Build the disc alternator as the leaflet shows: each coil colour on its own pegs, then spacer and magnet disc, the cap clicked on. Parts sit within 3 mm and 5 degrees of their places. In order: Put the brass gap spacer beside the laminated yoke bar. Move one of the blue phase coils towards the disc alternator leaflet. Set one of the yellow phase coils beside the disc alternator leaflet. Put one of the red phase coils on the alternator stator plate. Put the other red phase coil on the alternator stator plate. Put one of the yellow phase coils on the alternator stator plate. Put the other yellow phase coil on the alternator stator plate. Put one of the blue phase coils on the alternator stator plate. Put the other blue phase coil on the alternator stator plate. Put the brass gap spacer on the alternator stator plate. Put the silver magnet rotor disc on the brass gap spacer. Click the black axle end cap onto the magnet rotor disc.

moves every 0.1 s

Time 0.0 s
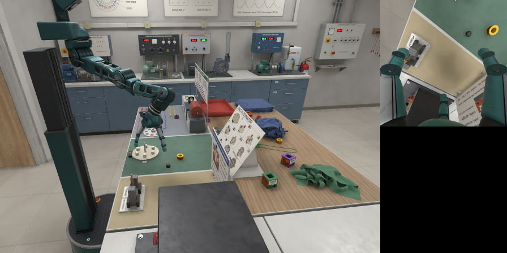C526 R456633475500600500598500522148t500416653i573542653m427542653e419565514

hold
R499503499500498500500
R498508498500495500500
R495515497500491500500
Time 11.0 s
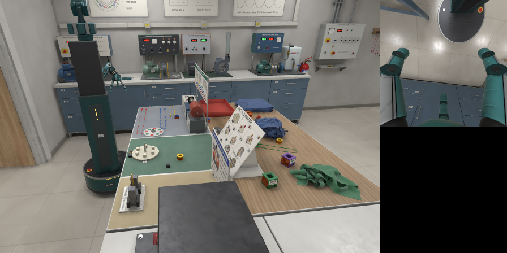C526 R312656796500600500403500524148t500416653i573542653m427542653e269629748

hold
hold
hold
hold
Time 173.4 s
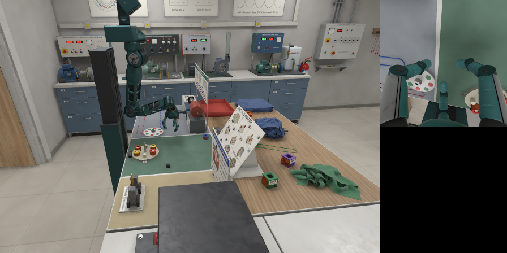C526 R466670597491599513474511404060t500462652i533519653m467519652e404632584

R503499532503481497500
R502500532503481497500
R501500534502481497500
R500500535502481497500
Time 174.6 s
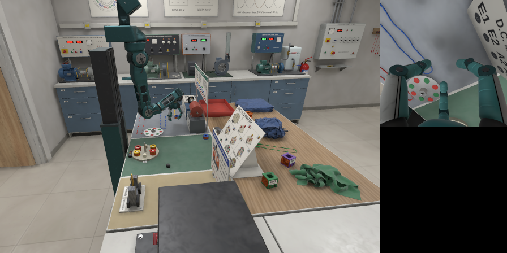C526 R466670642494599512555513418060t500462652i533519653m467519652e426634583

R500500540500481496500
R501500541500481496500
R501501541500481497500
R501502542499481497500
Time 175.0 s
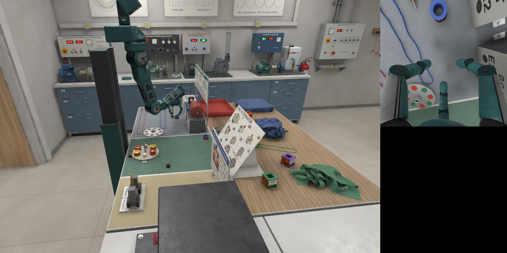C526 R466670659496599509576509436060t500462652i533519653m467519652e436632594

R502503545498481497500
R503504547498481497500
R504506547498481497500
R505508545497483498500
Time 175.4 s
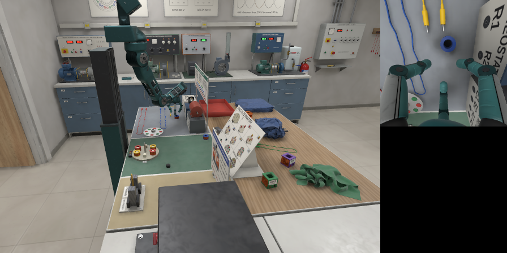C526 R467673678499600505591503459060t500462652i533519653m467519652e445625612

R505508539496487498500
R504507530497491499500
R502505517498494499500
R501502506
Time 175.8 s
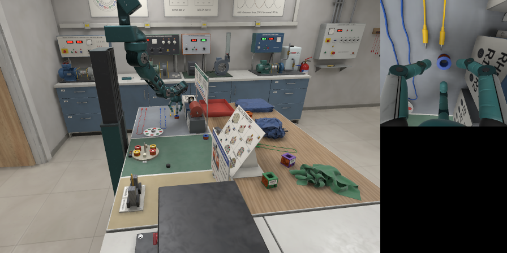C526 R469675689500600500596500471060t500462652i533519653m467519652e451614627

hold
R500500499
Ri499499500
R500507499t500505500i495497500m504497500
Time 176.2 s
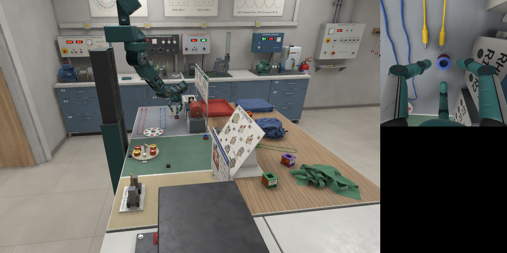C526 R469675689500600500596500470059t500462652i533519653m467519652e451614627

R501518499
R501524499t500505500i495497500m504497500
R501522499t500505500i495497500m504497500
R500516500t500505500i495497500m504497500
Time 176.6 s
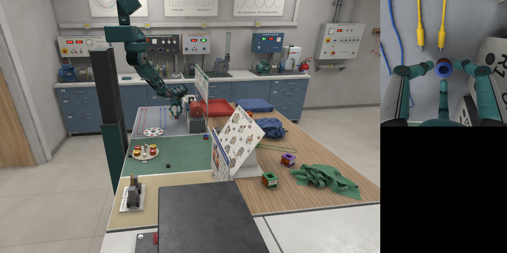C526 R469684688500600500596500470046t500469652i527515653m473516652e452613628

R500511500t500505500i495497500m504497500
R500506500t500505500i495497500m504497500
Rt500505500i495497500m504497500
Rt500499500i500500499m504497500
Rt500505498i493496497m506497498
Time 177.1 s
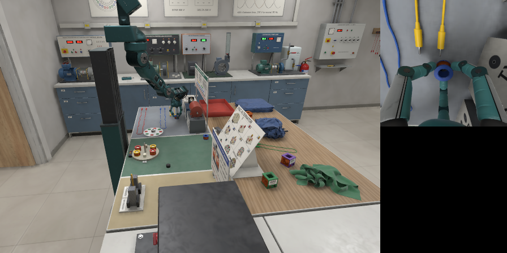C526 R469686688500600500596500470038t500473653i523513653m477513653e452613628

Rt500514494i483490491m516491492
Rt500517493i479488490m519489490
hold
R500499500
R500498500
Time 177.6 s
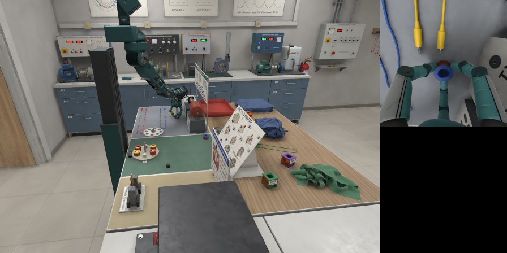C526 R469687688500600500596500470034t500475652i522513652m478513652e452613628

R500492500
R500484499500501500500
R500473494501503500500
R500463486501506501500t500516493i480488490m519489490
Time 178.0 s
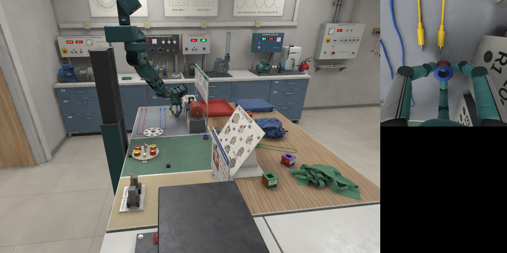C526 R469680687500600501595500469034t500475652i522513652m478513652e451615626

R499462474501511501500t500518492i477486488m522487488
R499466463501516501500t500520491i475485486m524486486
R498474457501518502500t500521490i474484484m525485485
R499481456501519502500i474484485
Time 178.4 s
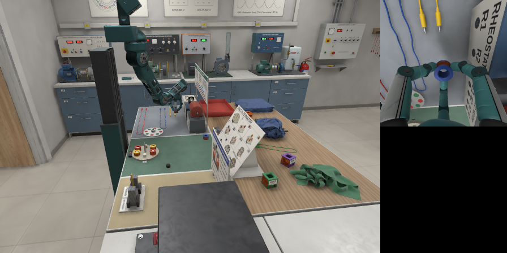C526 R469666674499600503587502451034t500475652i521512652m478513652e446624612

R499487456500520502500i474484485
R499490456500520502500
R500491457501520502500
R500493458501519502500
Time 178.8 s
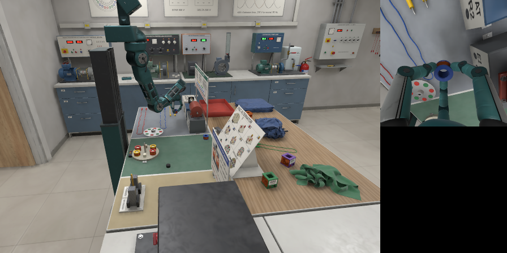C526 R469661656498600505569506428034t500475652i521512652m478513652e439631597

R500494459501519502500
R501496460500519502500
R501497461500519502500
R501498461500520502500
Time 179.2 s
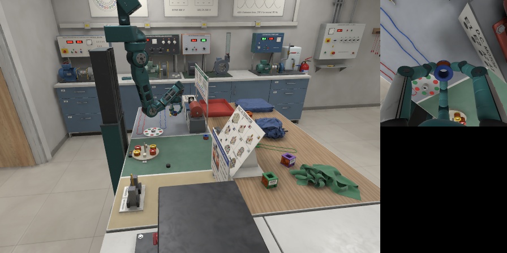C526 R469659639496600508547509412034t500475652i521512652m478513652e431634586

R501498462501520502500
R501498463500519502500
R500499464500519502500
R500500465500519502500
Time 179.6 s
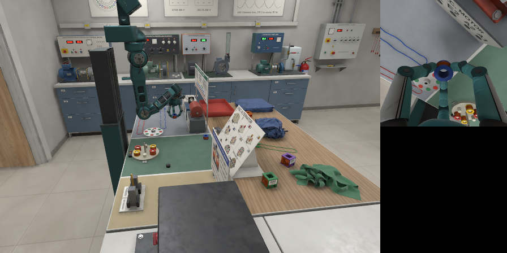C526 R470659624496599511520511403034t500475652i522512652m478513652e421634580

R499500465500519502500
R499500466499519502500i474484485
R498501467499519503500i474484485
R498502468499519503500i474484485
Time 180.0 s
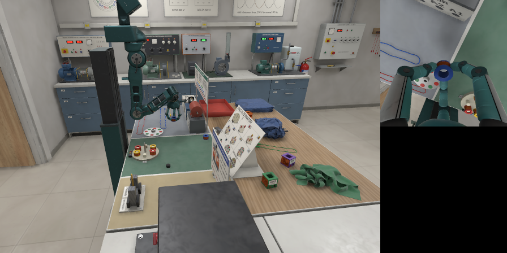C526 R469659610495599512492512401034t500475652i522512652m478513652e412634579

R497502468499519502500i474484485
R496502469499519502500i474483485
R495501470499519502500i474483485
R495502470498519502500i474483485
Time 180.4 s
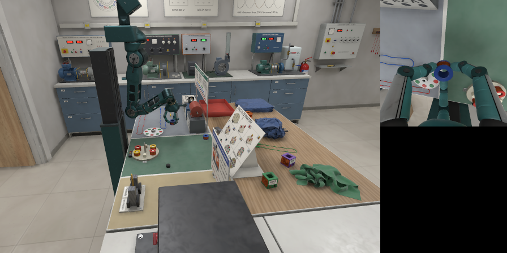C526 R468659597495599514465511407034t500475652i521512652m478513652e405632583

R495502470498520502500i474483485m525485485
R494502471498520503500i475483485
R494502471499519503500i475483485
R493502472499519503500i475483485
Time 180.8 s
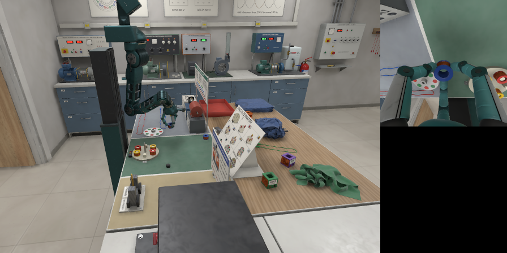C526 R465660584496599514439509421034t500475652i521512652m478513652e403631589

R492503473498519502500i475483485
R492503473498519502500i475483485
R491502473498519503500i475483485
R491502474498519503500i475483485m525485485
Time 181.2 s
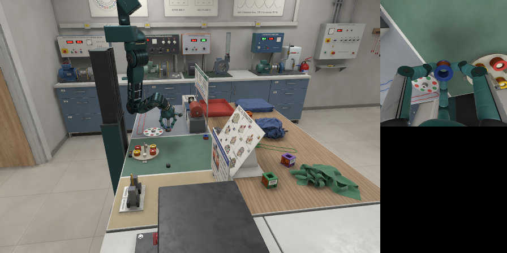C526 R462661573496599514420505441034t500475652i521512652m478513652e405631596

R491503474498519502500i475483485m525485485
R490503474498519502500i475483485m525485485
R489503475498519503500i475483485m525485485
R488504476498519503500i475483485m525485485
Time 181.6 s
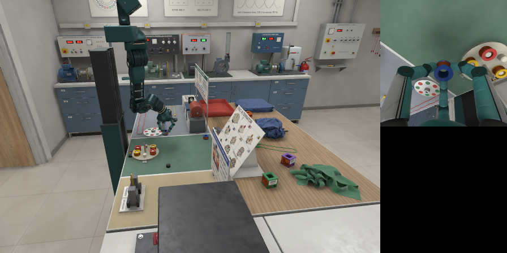C526 R458663562497599513406502465034t500475652i521512652m478513652e409631599

R488504477498519502500i475483485m525485485
R487504477497519502500i475483485m525485485
R487504478497520502500i475483485m525485485
R486505478498519502500i475483485m525485485
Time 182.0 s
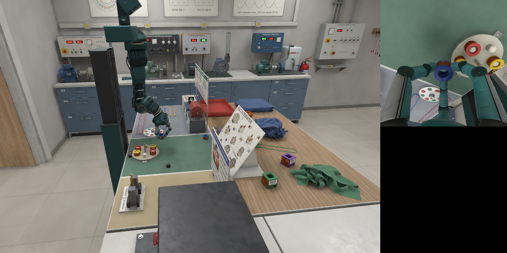C526 R453664553498599511400498493034t500475652i521512652m478513652e413631602

R489504484498514501500i475483485m525485485
R495501492498507501500i475483485m525485485
Ri475483485m525485485
Ri475483485m525485485
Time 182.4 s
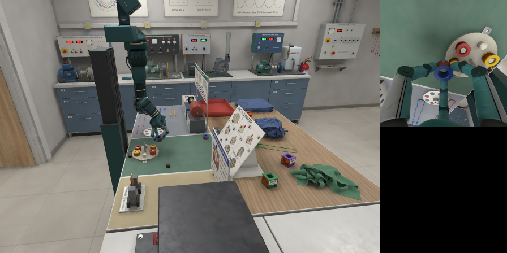C526 R450665548498600509400497506034t500475652i521512652m478513652e415631603

Ri475483485m525485485
R496501495500505500500i475483485m525485485
R490504487499512501500i475483485m525485485
R486506481498517501500i475482485m525485485
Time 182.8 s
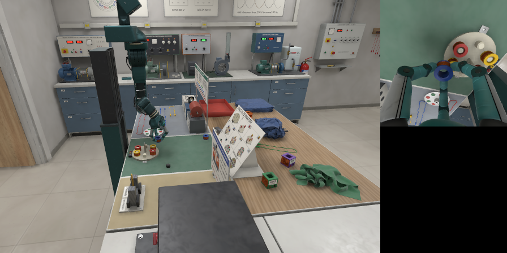C526 R448666546498600509401497514034t500475652i521512652m478513652e416631603

R484506480497519501500i475482485m525485485
R482506481497520501500i475482485m525485485
R482507482497519501500i475482485m525485485
R481508483497519501500i475482485m525485485
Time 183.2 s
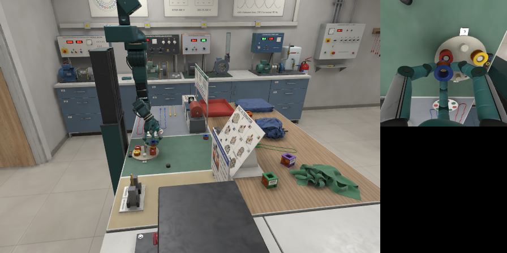C526 R441669538499600506409497540034t500475652i521512652m478513652e420631604

R480508483497519501500i475482485m525485485
R480508485496519501500i475482485m525485485
R481509487496517500500i475482485m525485485
R484508490497514500500i475482485m525485485
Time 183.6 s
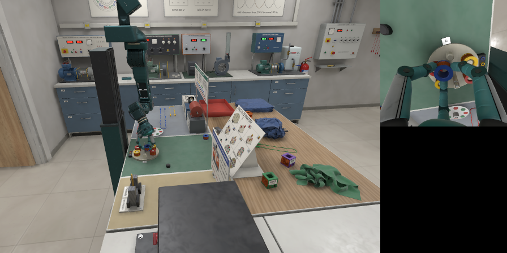C526 R433673531500600502423499563034t500475652i521512652m478513652e424630605

R487506493498511500500i475482485m525485485
R492503496i475482485m525485485
R497501498499502501500i475482485m525485485
Ri475482485m525485485
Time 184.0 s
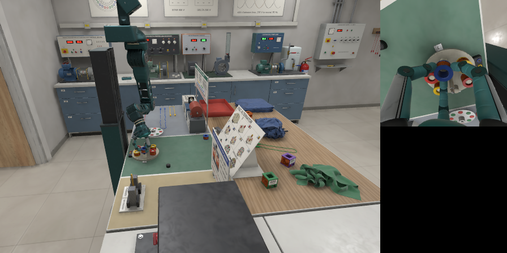C526 R430674529500600500429500571034t500475652i521512652m478513652e426630606

Ri475482485m525485485
Ri475482485m525485485
R500502500i475482485m525485485
R499506500i475482485m525485485
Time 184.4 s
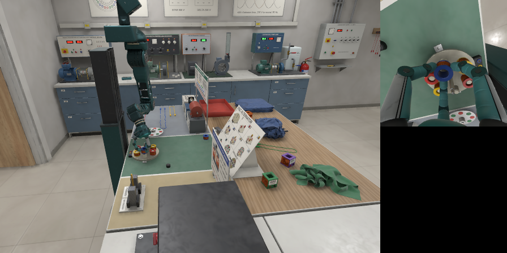C526 R430675529499600499429500571034t500475652i521512652m478513652e425630606

R499510500i476482485m525485485
R500511500i476482485m525485485
R500511499i476482485m525485485
R500511500i476482485m525485485
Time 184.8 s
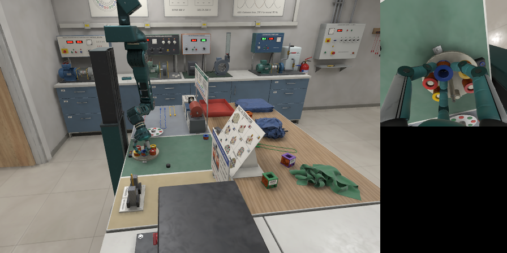C526 R429680529499600500429500571034t500475652i522512652m478513652e426630606

R500511500i476482485m525485485
R500509500i476482485m525485485
R500506500i476482485m525485485
Ri476482485m525485485
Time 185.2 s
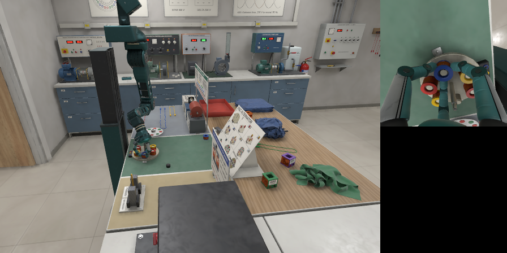C526 R429683529499600500429500571034t500475652i522512652m478513652e426630607

Ri476481485m525485485
Ri476481485m525485485
Rt500520491i476483486m524485486
Rt500510496i488491494m512492494
Rt500499500i500500501m500500501
R500498500i501500500m499500500
Rt500499500i501501500m499501500
R501493500t500499499i501501499m499501499
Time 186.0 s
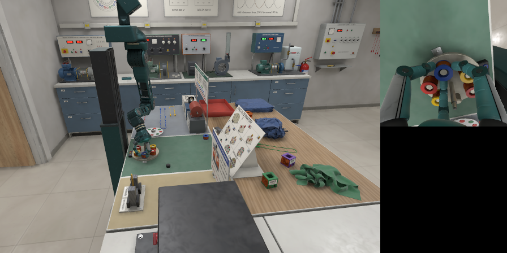C526 R429683529499600499429500571039t500473652i524514653m476514653e426630607

R502485501t500497499i502501499m498501499
R511480506501496500500t500491500i509505499m492505499
R525481513501491500500t500490501i509505500m491505500
R538485520501487500500m493504501
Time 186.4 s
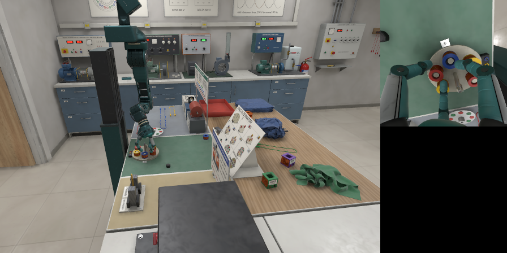C526 R436675532499600500424499565056t500464652i531518652m469518652e423629608

R545491525501484500500
R548496526501483500500
R549498527501482500500
R550499527502482499500
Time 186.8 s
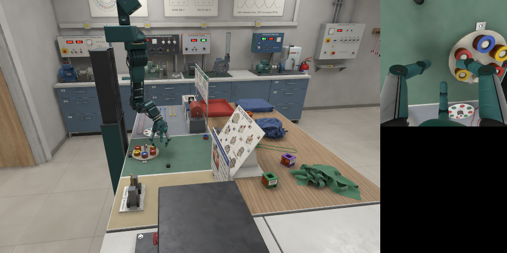C526 R456673544498600501410497544060t500462652i533519652m467519653e407629606

R549500528502482499500
R550501529501483499500
R549501529501483499500
R549500530501483499500
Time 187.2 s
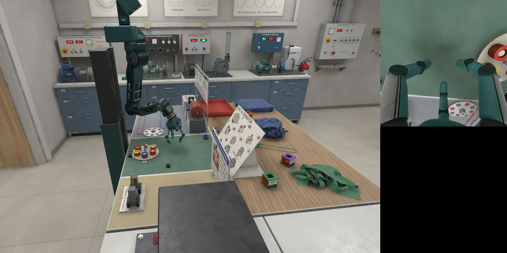C526 R476673556497600501402497520060t500462652i533519652m467519653e404631592

R549500530501483498500
R549500530501483498500
R548500530501483499500
R547499530501483499500
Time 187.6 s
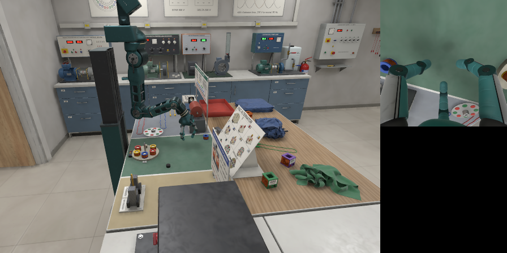C526 R495673569498600501400498496060t500462652i533519652m467519653e415634582

R548499531501484499500
R547500532501484499500
R547501532501484499500
R544502532500485498500
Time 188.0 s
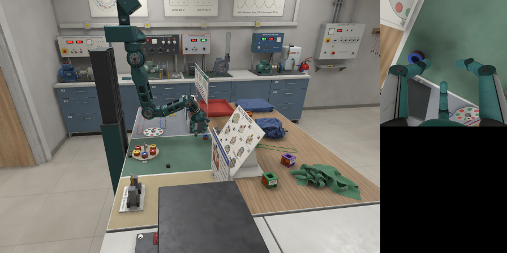C526 R515673582498600501404499473060t500462652i533519652m467519653e433634579

R541504530500486498500
R532505526500489499500
R524504520500492499500
R513503511500495499500
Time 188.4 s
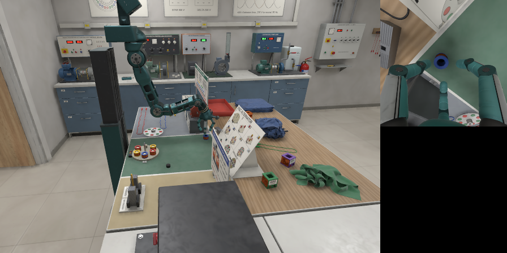C526 R527675592499600500409499459060t500462652i533519652m467519653e446631581

R506501504
hold
hold
hold
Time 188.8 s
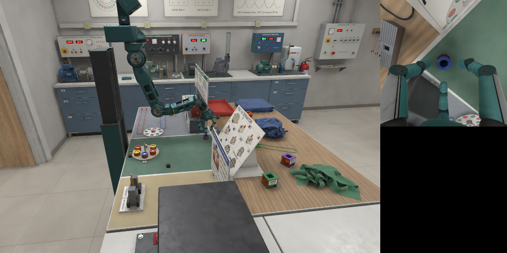C526 R528675593500600500409500459060t500462652i533519652m467519653e447630581

hold
R499511500t500503500i498499500m503498500
R499522500t500505500i496498500m505497500
R499525500
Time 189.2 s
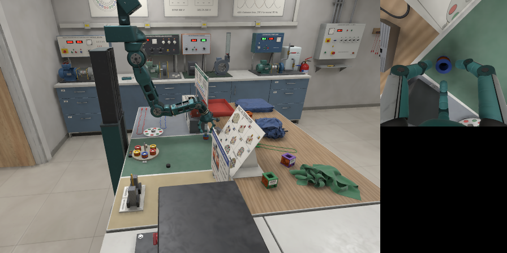C526 R527681593500600500409500459053t500466652i531518652m470517653e446631581

R500520500t500505500i496498500m505497500
R500515500t500505500i496498500m505497500
R500509500t500505500i496498500m505497500
R500504500t500505500i496498500m505497500
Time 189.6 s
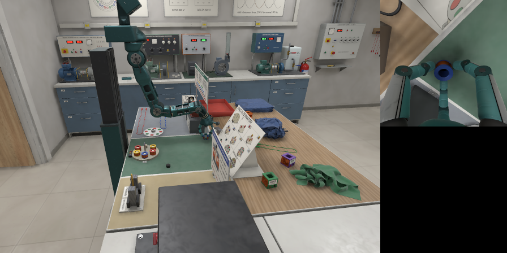C526 R527686593500600500409500459042t500471652i526515652m476514653e446631581

Rt500505500i496498500m505497500
Rt500505500i496498500m502499500
Rt500499500i496498500m500500499
Rt500504498i495497498m507496497
Rt500512495i486492494m517490492
Rt500517493i482490491m521488490
R500499500
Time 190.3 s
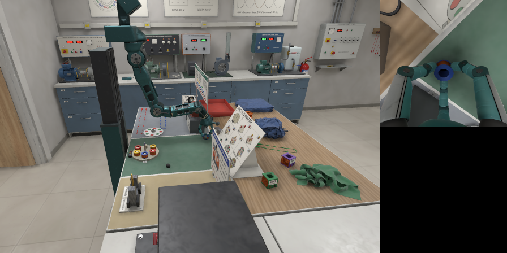C526 R527687593500600500409500459035t500475652i523513652m479512652e446631581

R500496500
R499489499500501500500
R496483496501502500500
R485481487502506499500
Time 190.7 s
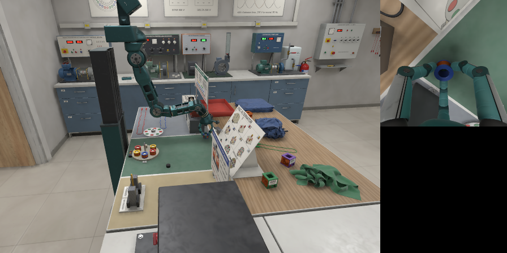C526 R527683592500600501408500460034t500475652i523513652m479512652e445631581

R473483478504511499500t500517493i480488490m522487489
R463487470505515499500t500519491i477487487m524486486
R459491467505517499500t500521490i475485485m527484484
R456493467505518500500i475486486m526484484
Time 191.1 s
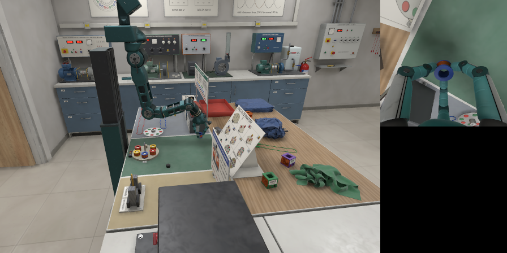C526 R513677581503600507402504478034t500475652i522513652m479512652e430634579

R456494468504518501500
R456494470504518501500m526484484
R455494472503518502500
R453494473502518502500
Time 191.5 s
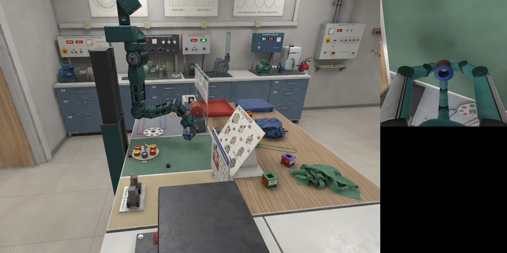C526 R495674568505599513400504505034t500475652i522513651m479512652e414634583

R452494475501518502500
R452495478501519503500
R453495480501519503500
R453496482500519503500
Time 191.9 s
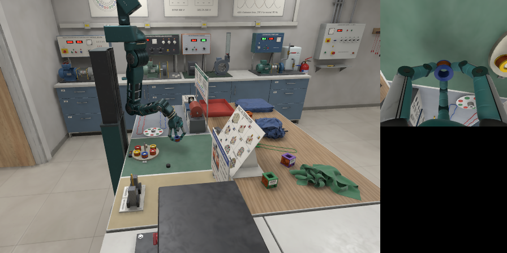C526 R475672559506599514405501531034t500475652i522513651m479512652e403631594

R453496484500518503500
R453498487499518504500
R454499490499518504500
R454500493498518504500
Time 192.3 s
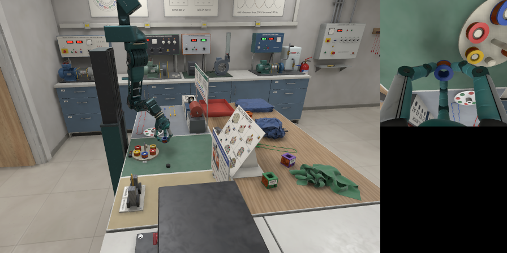C526 R456670553506599512417498555034t500475652i522513651m479512652e403626610

R455502495497518504500
R456504500496518504500
R458505504496518504500t500521490m526484485
R465505507496516504500
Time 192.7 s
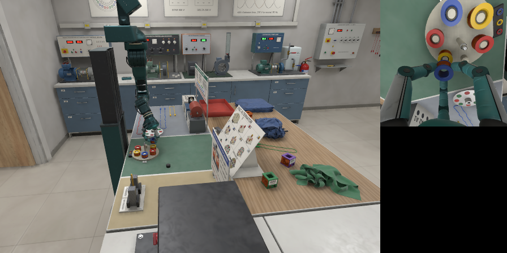C526 R438671553504600507434498575034t500475652i522513651m479512652e417620627

R471506508496513504500m526484485
R476506508497510503500m526484485
R480506508497509502500m526484485
R486504506498506502500m526483485
